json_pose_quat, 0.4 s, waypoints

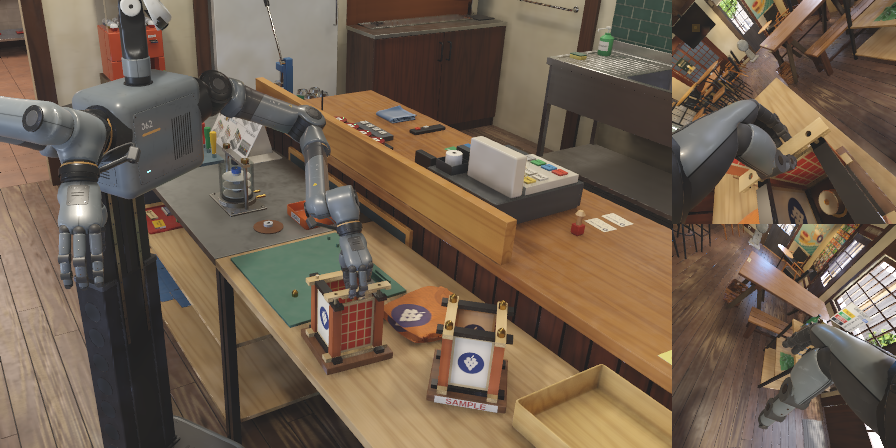R 417 -503 554, 0 0 -100, 64 -77 0, 96, tips 17 -13 122, 29 106 123, 6 107 125, -18 107 121. L 580 120 224, 1 -1 -100, -78 62 -2, 19, tips 17 -28 124, 25 -64 125, 6 -64 125, -14 -43 56. Base. Camera 1273 -1204 1149, -44 78 -45, 87 50 2
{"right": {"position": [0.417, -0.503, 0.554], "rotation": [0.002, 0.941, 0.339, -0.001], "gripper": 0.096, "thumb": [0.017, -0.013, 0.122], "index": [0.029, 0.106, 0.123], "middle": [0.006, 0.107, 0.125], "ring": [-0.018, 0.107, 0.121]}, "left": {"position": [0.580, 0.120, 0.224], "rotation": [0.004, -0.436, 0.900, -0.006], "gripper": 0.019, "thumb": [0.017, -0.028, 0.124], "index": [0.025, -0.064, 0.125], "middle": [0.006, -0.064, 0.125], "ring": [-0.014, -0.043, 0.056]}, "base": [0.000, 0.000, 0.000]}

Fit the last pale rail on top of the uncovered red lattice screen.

{"left": {"position": [0.579, 0.120, 0.222], "gripper": 0.004, "thumb": [0.018, -0.040, 0.121], "index": [0.025, -0.059, 0.123], "middle": [0.006, -0.059, 0.123], "ring": [-0.013, -0.043, 0.056]}}
